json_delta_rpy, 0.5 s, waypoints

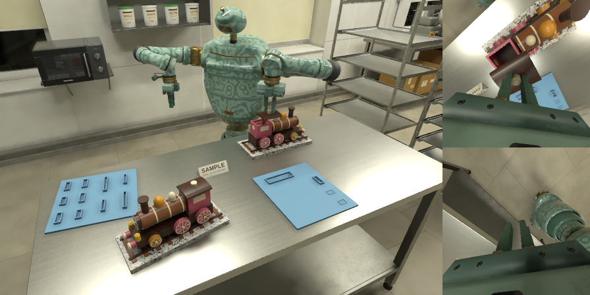R 432 -192 151, 0 0 -100, -94 -34 0, 16. L 426 329 215, 0 0 -100, -9 100 0, 19. Base. Camera 1532 672 719, -76 -40 -52, -46 89 -1

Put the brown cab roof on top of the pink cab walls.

{"right": {"position": {"x": 2.4, "y": -0.9, "z": -1.3}, "rotation": {"roll": 0.1, "pitch": 0.1, "yaw": 0.0}}, "left": {"position": {"x": 2.6, "y": -0.9, "z": -0.7}, "rotation": {"roll": 0.1, "pitch": 0.2, "yaw": 0.0}, "grip": 0.14}, "base": {"forward": -17.2, "left": 0.9, "turn_left": 1.6}}
